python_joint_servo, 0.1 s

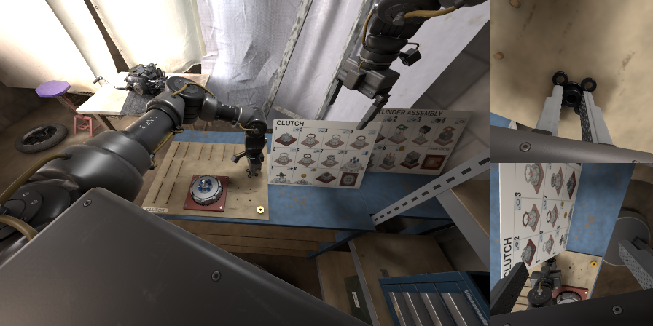R joints 134 -5 -139 73 -49 56 -145, 591 -66 402, 0 0 -100, -71 -70 0, 110. L joints 84 19 -113 82 -65 -3 99, 547 182 31, 0 0 -100, 82 58 0, 22. Torso joints 784. Base. Head 24 52. Camera 119 31 673, 56 25 -79, 41 -91 0
right.servo_j([2.338, -0.094, -2.423, 1.280, -0.863, 0.978, -2.527])
right.gripper.move(0.110)
left.servo_j([1.463, 0.339, -1.969, 1.438, -1.128, -0.047, 1.723])
left.gripper.move(0.022)
torso.move(0.784)
base.move(0.000, 0.000, 0.000)
head.move(0.418, 0.907)

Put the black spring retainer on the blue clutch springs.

right.servo_j([2.339, -0.092, -2.422, 1.283, -0.863, 0.977, -2.526])
left.servo_j([1.522, 0.361, -1.936, 1.505, -1.186, -0.024, 1.763])
left.gripper.move(0.000)
